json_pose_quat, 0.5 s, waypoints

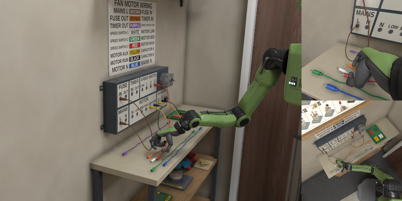R 569 -362 38, 41 19 -89, 61 -78 12, 11, tips 18 28 106, 18 66 108, 7 44 74, -10 40 66. Base. Camera 1206 844 647, -42 -87 -25, -90 43 2
{"arm": {"position": [0.569, -0.362, 0.038], "rotation": [0.020, -0.916, -0.329, -0.230], "gripper": 0.011, "thumb": [0.018, 0.028, 0.106], "index": [0.018, 0.066, 0.108], "middle": [0.007, 0.044, 0.074], "ring": [-0.010, 0.040, 0.066]}, "base": [0.000, 0.000, 0.000]}

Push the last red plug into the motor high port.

{"arm": {"position": [0.571, -0.364, 0.025], "rotation": [0.026, -0.916, -0.320, -0.240], "thumb": [0.019, 0.029, 0.106], "ring": [-0.010, 0.040, 0.065]}}
